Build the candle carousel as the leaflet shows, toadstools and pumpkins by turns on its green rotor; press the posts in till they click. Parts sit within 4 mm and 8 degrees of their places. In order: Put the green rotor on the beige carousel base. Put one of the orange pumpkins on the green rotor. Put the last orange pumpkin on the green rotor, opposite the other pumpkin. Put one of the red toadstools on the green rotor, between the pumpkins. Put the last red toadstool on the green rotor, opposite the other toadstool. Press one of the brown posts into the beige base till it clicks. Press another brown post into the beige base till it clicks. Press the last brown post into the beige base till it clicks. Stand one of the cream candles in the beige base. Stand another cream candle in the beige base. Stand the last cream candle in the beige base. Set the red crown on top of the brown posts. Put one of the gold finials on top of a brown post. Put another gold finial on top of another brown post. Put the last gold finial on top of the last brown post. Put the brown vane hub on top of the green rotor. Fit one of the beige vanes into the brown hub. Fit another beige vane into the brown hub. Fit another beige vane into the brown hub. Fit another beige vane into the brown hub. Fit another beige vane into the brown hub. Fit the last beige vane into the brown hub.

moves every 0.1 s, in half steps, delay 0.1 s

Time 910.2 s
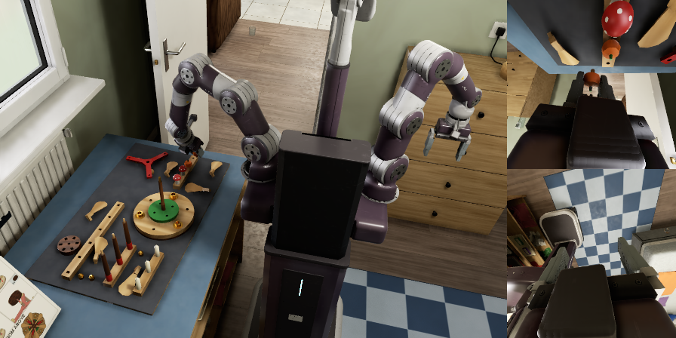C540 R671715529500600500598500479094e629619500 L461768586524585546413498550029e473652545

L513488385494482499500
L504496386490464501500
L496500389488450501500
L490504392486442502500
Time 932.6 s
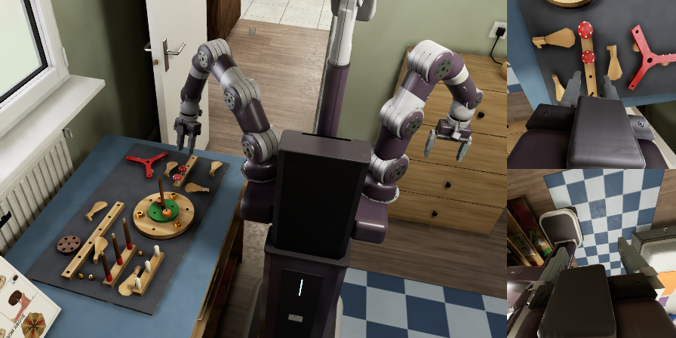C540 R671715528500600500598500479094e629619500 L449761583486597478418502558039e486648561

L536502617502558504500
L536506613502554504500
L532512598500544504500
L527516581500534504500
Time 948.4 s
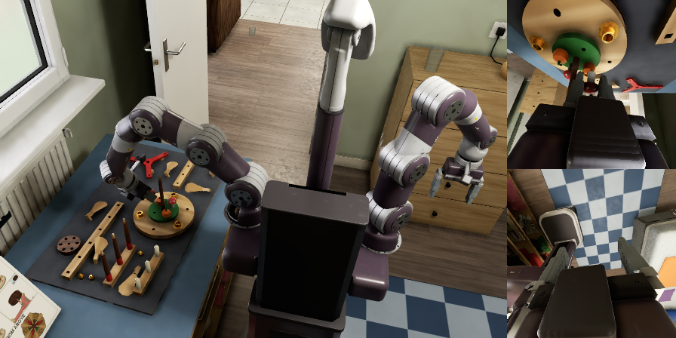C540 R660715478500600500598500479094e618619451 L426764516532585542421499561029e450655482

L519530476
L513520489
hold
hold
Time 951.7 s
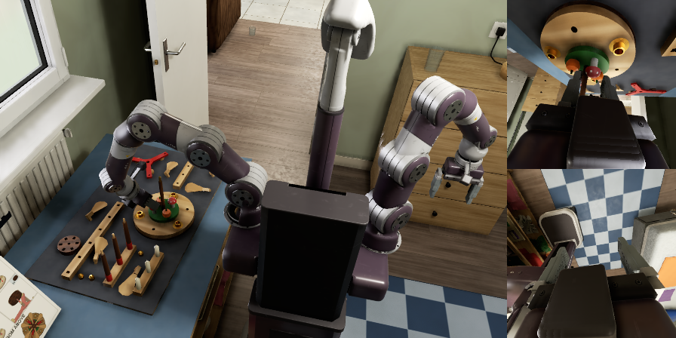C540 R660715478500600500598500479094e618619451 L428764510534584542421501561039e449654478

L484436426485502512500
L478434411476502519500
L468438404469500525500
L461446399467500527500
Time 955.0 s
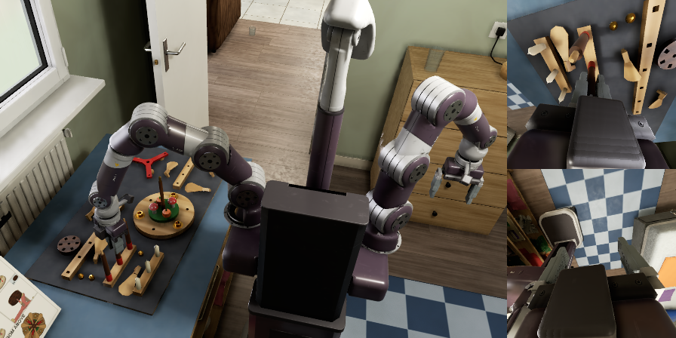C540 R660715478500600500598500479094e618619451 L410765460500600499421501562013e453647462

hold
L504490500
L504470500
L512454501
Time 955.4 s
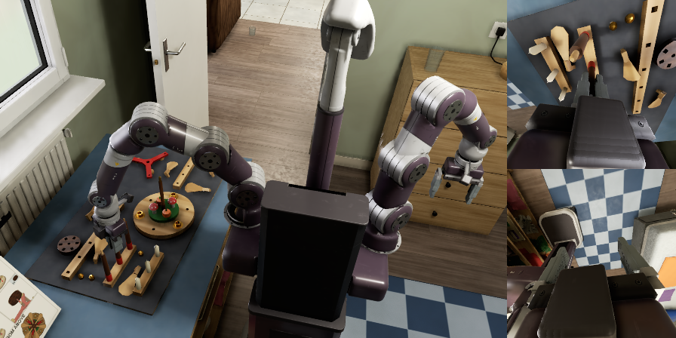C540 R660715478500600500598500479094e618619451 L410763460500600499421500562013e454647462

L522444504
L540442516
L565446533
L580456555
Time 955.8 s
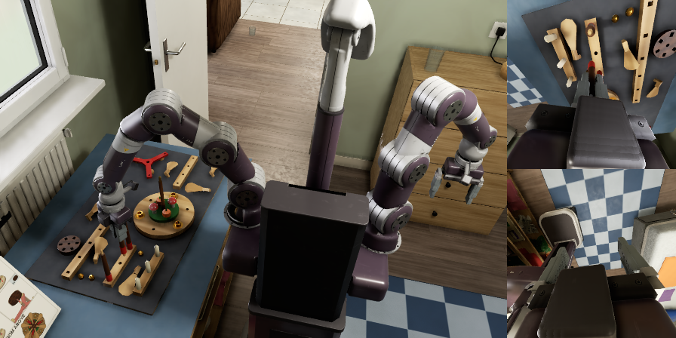C540 R660715478500600500598500479094e618619451 L416751463499600499421500562013e462638463

Re462496484 L588468574e527474543
L591478586
L586490594
L582500599
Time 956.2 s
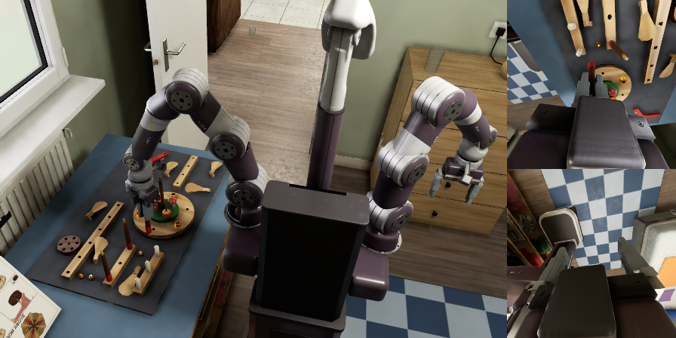C540 R660715478500600500598500479094e617619451 L434744479499600499421500562013e476628471

L579508605
L571516608
L563528607
L551536602
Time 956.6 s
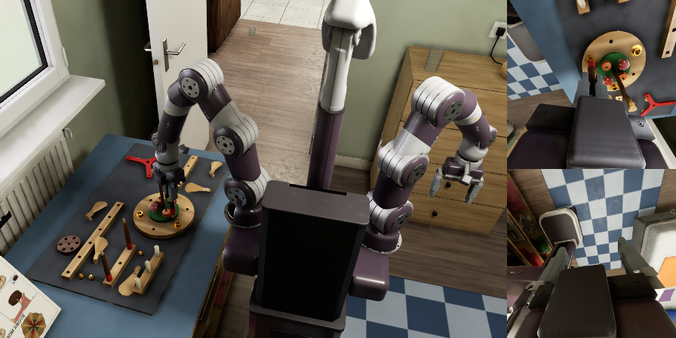C540 R660715478500600500598500479094e617619451 L449747502499600498421500562013e484627482

L541540589
L529538568
L517534544502500500500
L509524525
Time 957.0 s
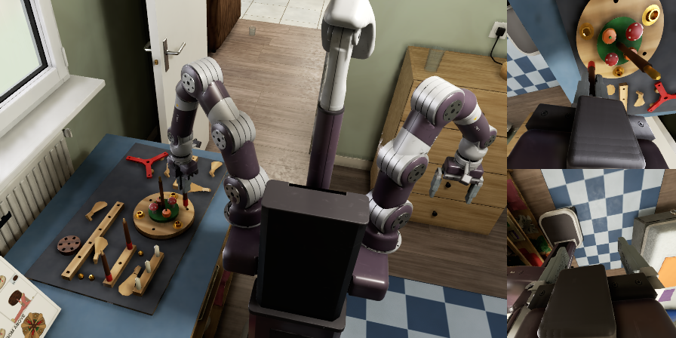C540 R660715479500600500598500479094e617619451 L456755519500600499422501562013e483633496

hold
hold
L504500498
hold
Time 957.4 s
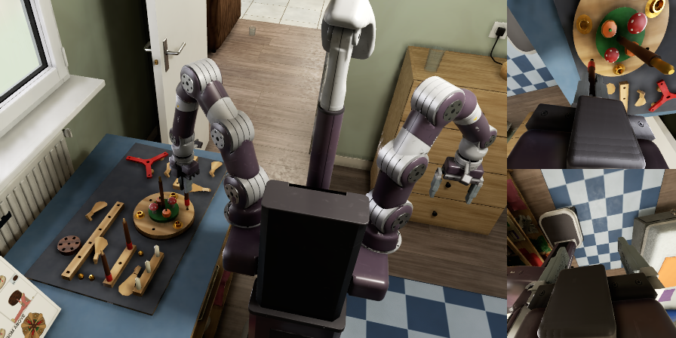C540 R660715479500600500598500479094e617619451 L456757522500600500422500562013e482635499

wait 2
L502506500
L502510500
L502512500
L502510498
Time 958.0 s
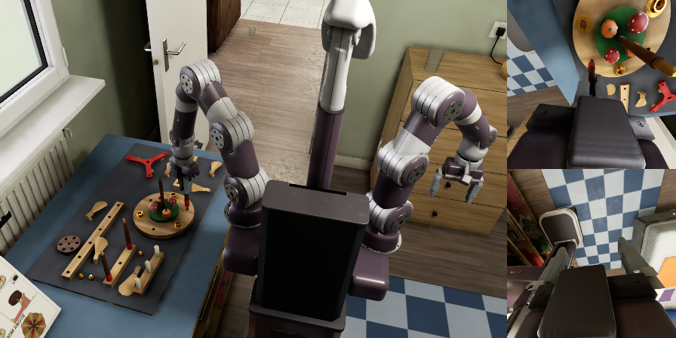C540 R660715479500600500598500479094e617619451 L456758522500600500422500562013e481636500

L502510498
L504510498
L504512498
L504512498
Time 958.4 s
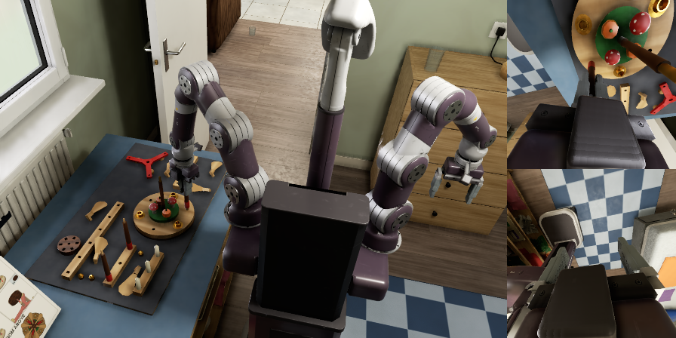C540 R660715479500600500598500479094e617619451 L456761522500600500422500562013e480637501

L504512498
L504512498
L502512498
L502512500
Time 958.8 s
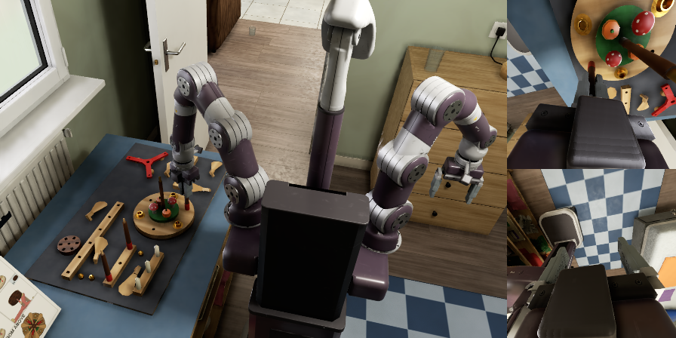C540 R660715479500600500598500479094e617619451 L456763522500600500422500562013e479639502

L504512500
L504516498
L502518498
R502504498 L502502500500500500500
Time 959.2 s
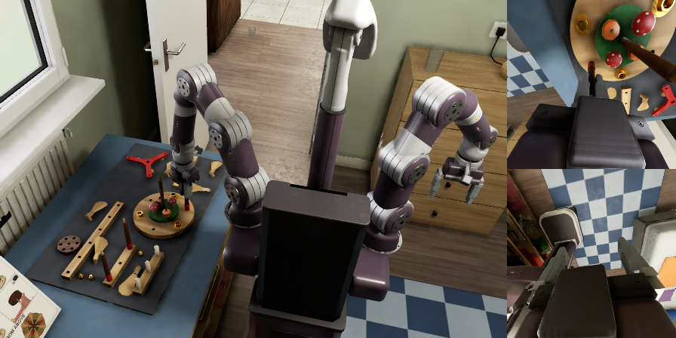C540 R660716478500600500598500479094e617619451 L456763522500600500422500562013e478640503

hold
hold
hold
hold
hold
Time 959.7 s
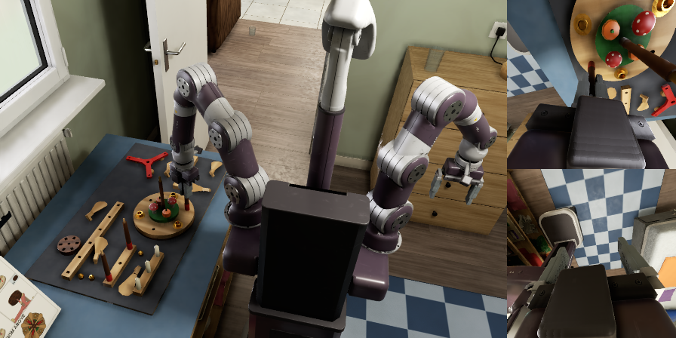C540 R660716478500600500598500479094e617619451 L456763522500600500422500562013e478639503

L504502498
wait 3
L504502498500500500517
hold
L502500500
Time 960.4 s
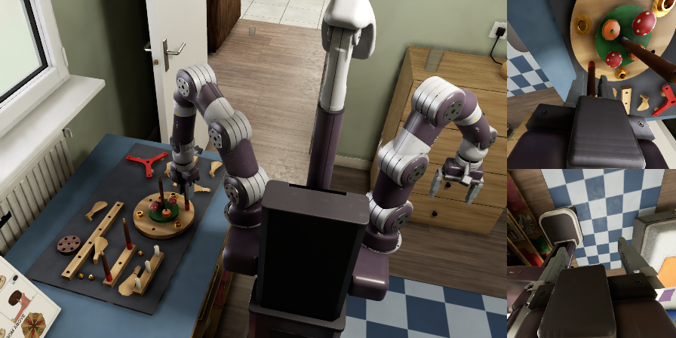C540 R660716478500600500598500479094e617619451 L456764522500600500422500562030e478639503

L502486500
L504466498
L504444498
L504426498
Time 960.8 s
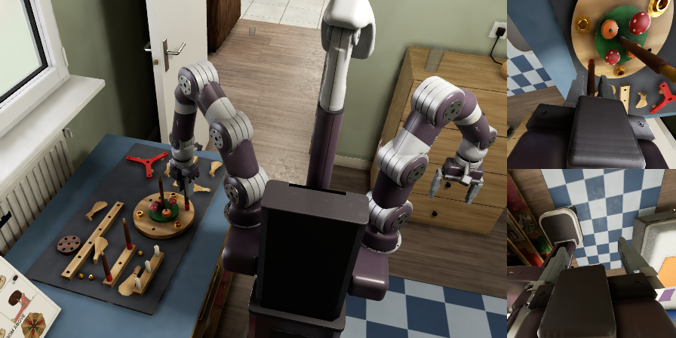C540 R660716478500600500598500479094e617619451 L456758522500600500422500562030e480637501

L500426496
L497440492
L485458474
L471472453
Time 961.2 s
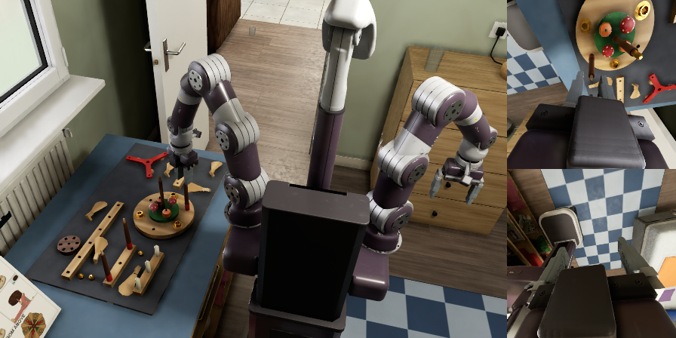C540 R660716478500600500598500479094e617619451 L455744520500600501422499562030e488628492

L455480429
L442486409
L435490396498500502500
L431494392
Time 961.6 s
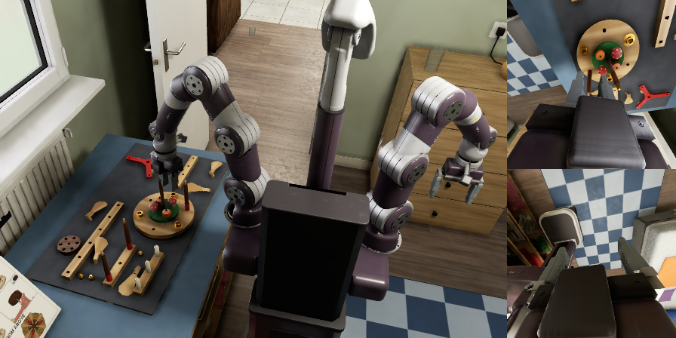C540 R660716478500600500598500479094e617619451 L444740503500600501422500562030e486626482

L431496392
L431498392
L430500390
L430502390
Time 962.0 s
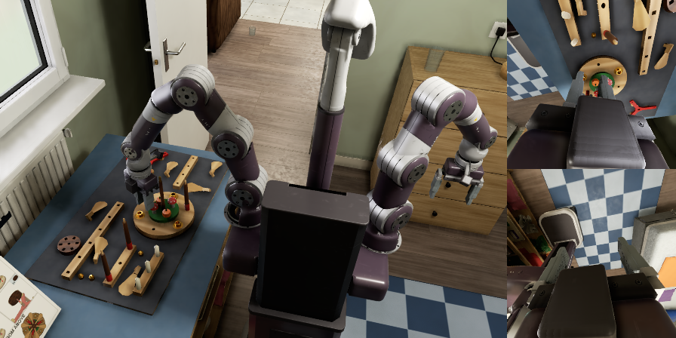C540 R660716478500600500598500479094e617619451 L429739480500600501422500562030e480626472

L430504390
L431506392
L440510403
L451514416
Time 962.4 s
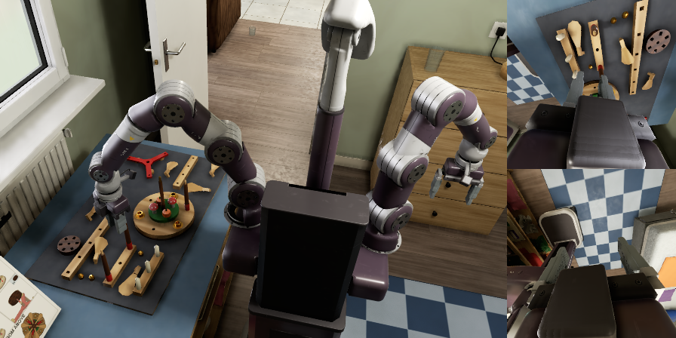C540 R660716478500600500598500479094e618619451 L413740457500600501422500562030e470631462

L463518438
L476520459
L490516479
L499508492
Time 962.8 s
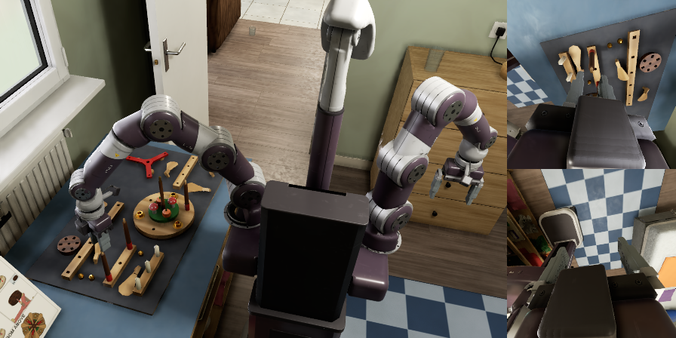C540 R660716478500600501598500479094e618619451 L406743445500600500422500562030e463637455

hold
hold
L502518500
L502540500
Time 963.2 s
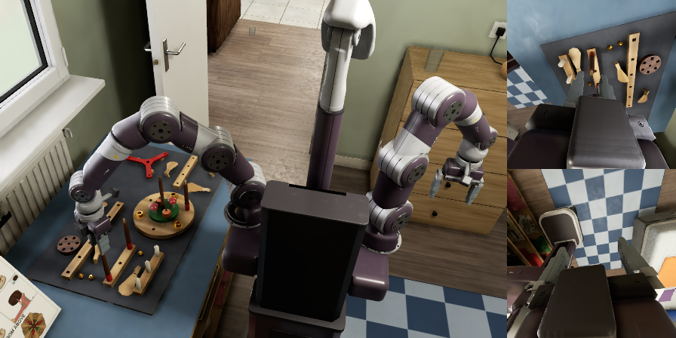C540 R660716478500600500598500479094e618619451 L405744444500600500422500562030e462638454

L502556500500498502500
L502564500
L504562500
L504554500
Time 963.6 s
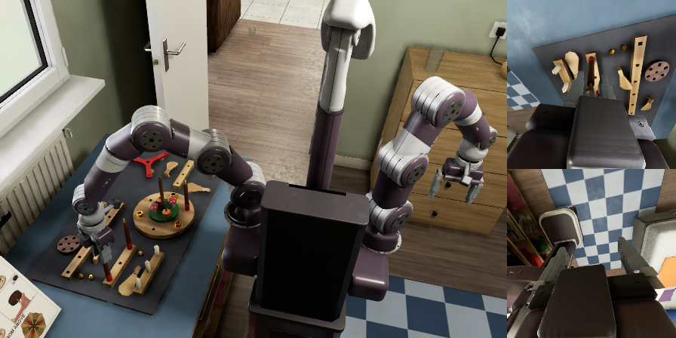C540 R660716478500600500598500479094e618619451 L405757444500600500421500561030e457644453

L504542498
L504528498
L504514500
hold
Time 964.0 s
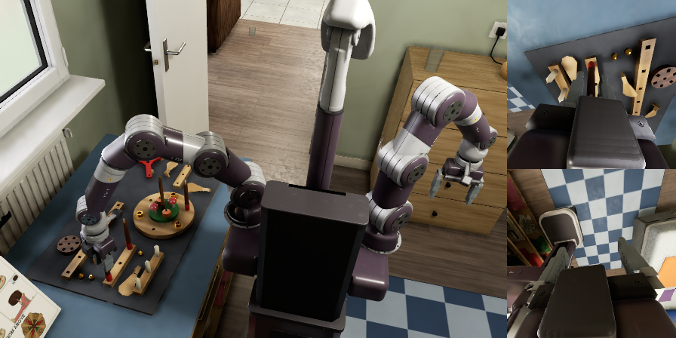C540 R660716478500600500598500479094e618619451 L405765444499600500421500561030e452650452

R504502502
L504500500
L504500500500500500470
hold
hold
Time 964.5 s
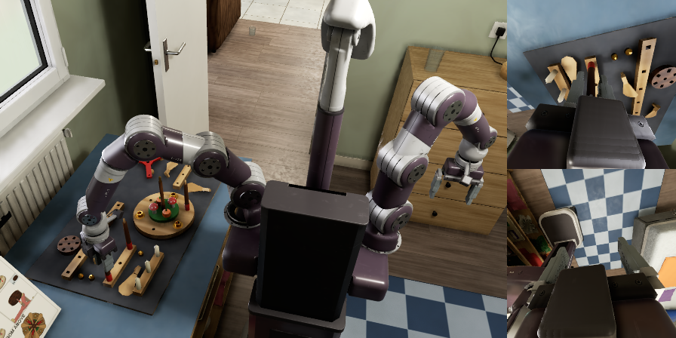C540 R660716478500600500598500479094e617619451 L405765444499600499421500561015e452650452

hold
L504498500
L504482500
L504464502
L501458510
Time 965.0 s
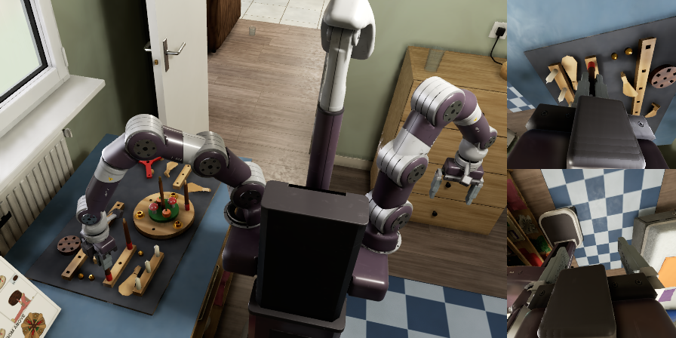C540 R660716478500600500598500479094e617619451 L405763444499600499421500561013e453649453

L497462524
L493472547
L490480571
L492482596
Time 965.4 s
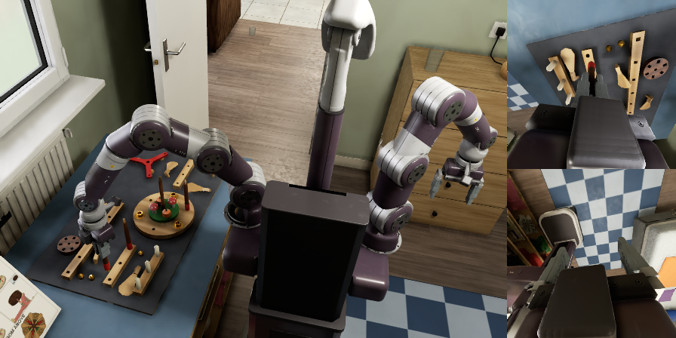C540 R660716478500600501598500479094e617619451 L404755450499600499421500561013e456644457

L496482614
L507482621
L517486623
L527488622
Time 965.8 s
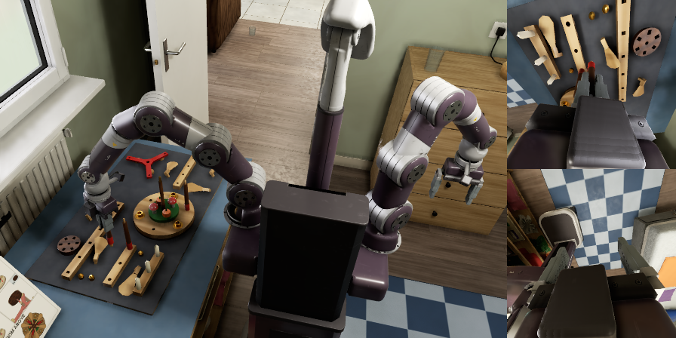C540 R660716478500600500598500479094e617619451 L402751473499600499421500561013e457642470

L533492620
L541496617
L546502616
L548510614
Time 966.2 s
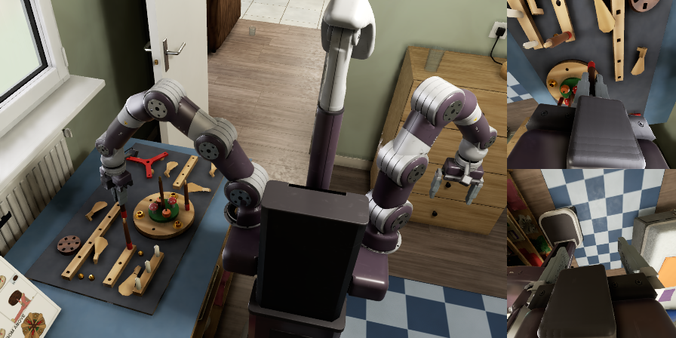C540 R660716478500600500598500479094e617619451 L408749500499600499421500561013e461641483

L548518610
L544524595
L538526577
L529526551
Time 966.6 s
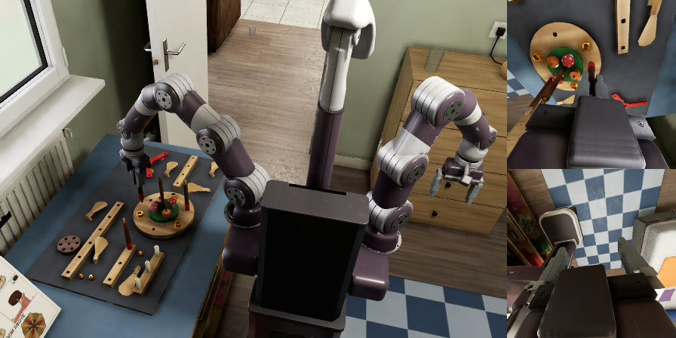C540 R660716478500600500598500479094e617619451 L417753523499600499421500561013e465644496

L519524530
L511516513
hold
hold
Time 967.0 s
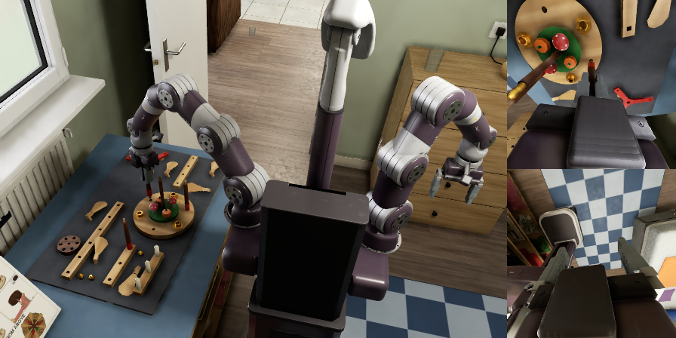C540 R660716478500600500598500479094e617619451 L421757532499600499421500561013e465647502

hold
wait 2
L502500496
hold
hold
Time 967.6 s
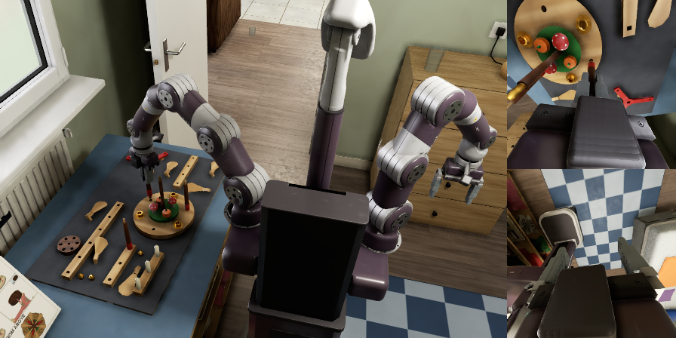C540 R660716478500600500598500479094e617619451 L421757531499600500421500561013e465647502

hold
L504502498
L506506497
L506510497
L504510498
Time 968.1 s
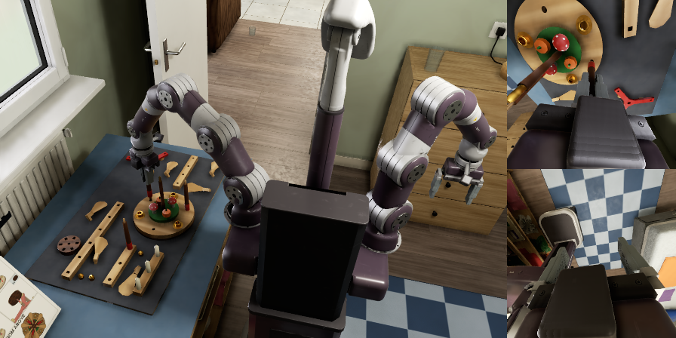C540 R660716478500600500598500479094e617619451 L421758531499600500421500561013e465648502

L502510498
L502510498
L502510498
L504512498
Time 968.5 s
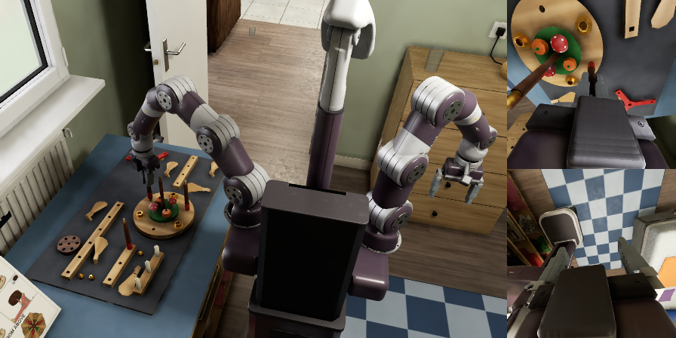C540 R660716478500600500598500479094e617619451 L421760531499600500421499561013e464649502

L504512498
L504512498
L504510498
L504510498
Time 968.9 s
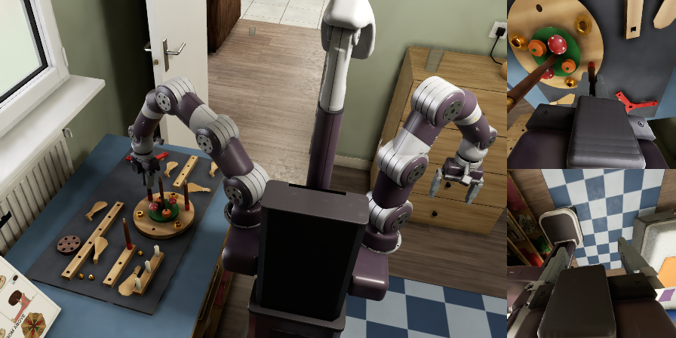C540 R660716478500600500598500479094e617619451 L421763531499600500421499561013e463651503

L504512498
L504514496
L502516498
L502518498
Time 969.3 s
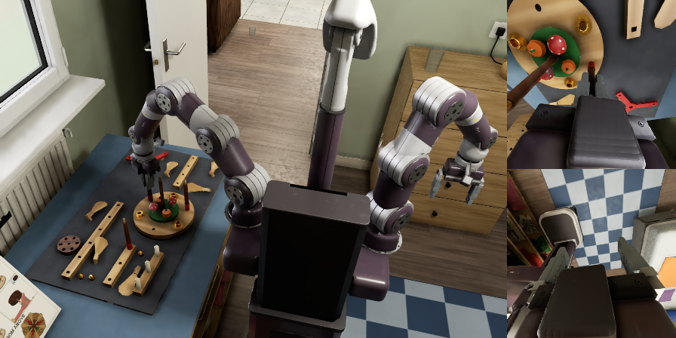C540 R660716478500600500598500479094e617619451 L421764531499600500421499561013e463651503

hold
R502502498 L502502498500500500500
L504502498
hold
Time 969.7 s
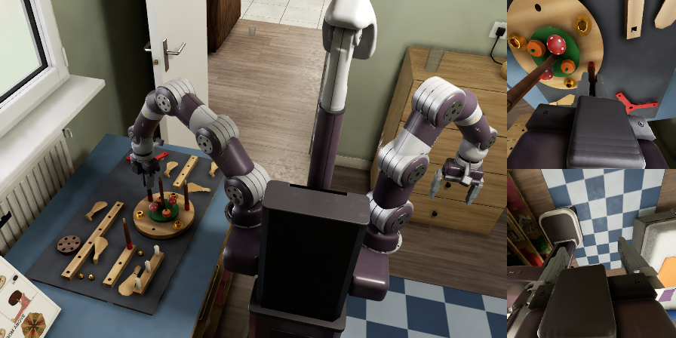C540 R660716478500600500598500479094e617619451 L421764531499600499421500561013e463652503

hold
hold
hold
L504502496500500500517
hold
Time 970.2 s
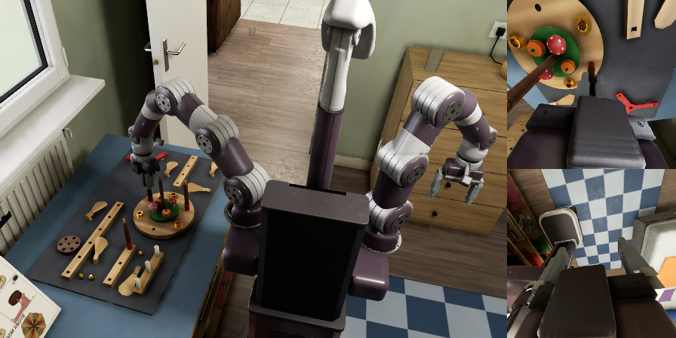C540 R660716478500600500598500479094e617619451 L421764531499600500421500561013e463651503

hold
hold
L504496498
L504478498
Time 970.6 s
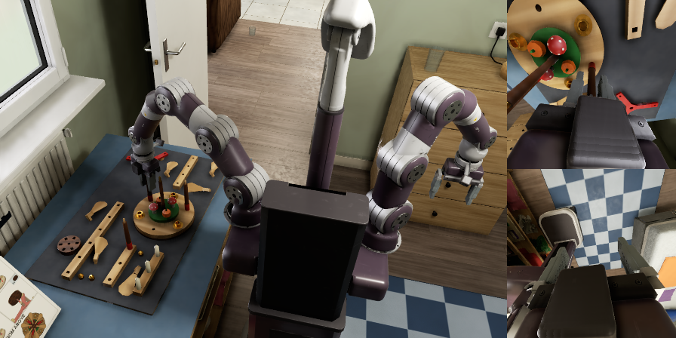C540 R660716478500600500598500479094e617619451 L421764531499600500421500561030e463651503

L504458498
L504440498
L504428498
L503432494
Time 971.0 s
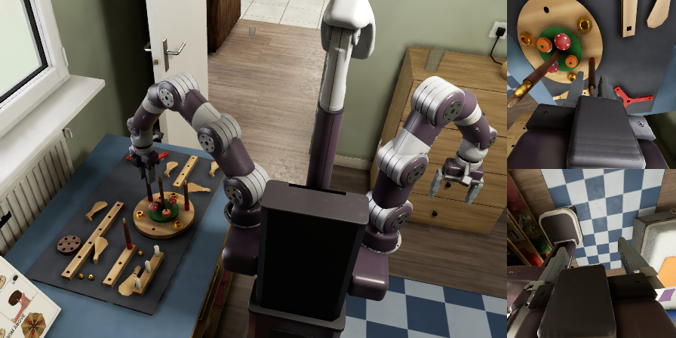C540 R660716478500600500598500479094e617619451 L421754531499600500421499561030e466646501

L501444488
L497462470500502500500
L494476447500504500500
L489484420500506500500
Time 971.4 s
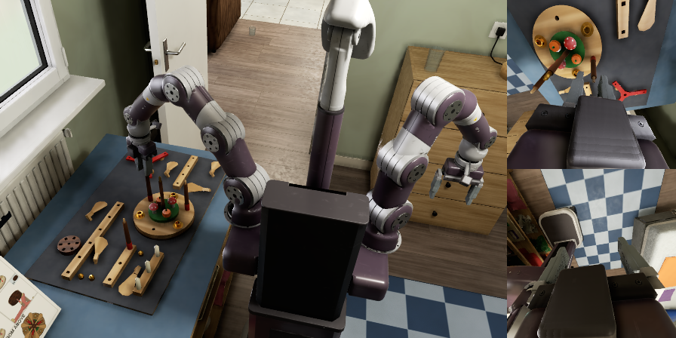C540 R660716478500600500598500479094e617619451 L420743526499600500422499562030e470639496

L487490398498506500500
L486494386498508500500
L487496380500510500500
L489498380498510500500
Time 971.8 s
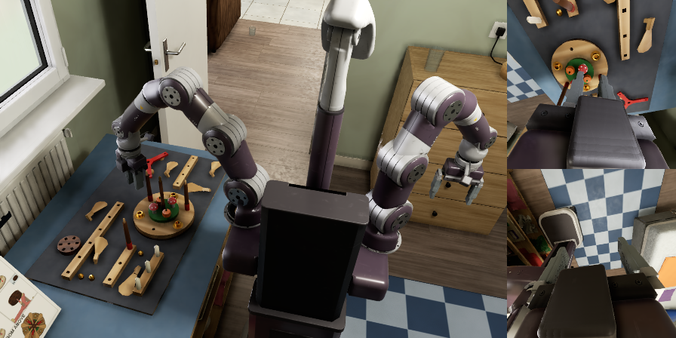C540 R660716478500600500598500479094e617619451 L417741504499600501425499567030e471635485

L488502386498508500500
L491506402498506500500
L495510421498504500500
L498514445
